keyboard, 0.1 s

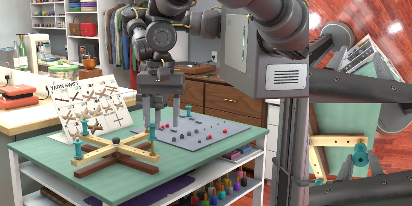R -14 410 1318, 0 100 0, 90 0 -44, 32. L 14 264 885, 0 100 0, -99 0 16, 60. Base. Camera 600, 0 24 97, 100 1 0

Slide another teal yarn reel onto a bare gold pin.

R> f13 x32
